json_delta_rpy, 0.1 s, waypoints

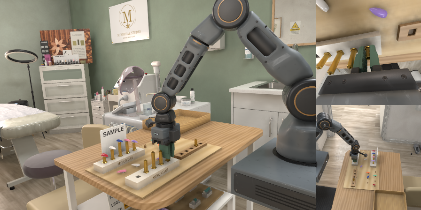R 437 171 58, -1 -1 -100, 6 -100 0, 10. Base. Camera -126 741 391, 71 -68 -19, -70 -71 -5

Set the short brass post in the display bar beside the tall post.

{"arm": {"position": {"x": 0.0, "y": 0.0, "z": 0.5}, "rotation": {"roll": 0.3, "pitch": 0.2, "yaw": 0.2}, "grip": 0.19}, "base": {"forward": 0.1, "left": 0.0, "turn_left": 0.0}}
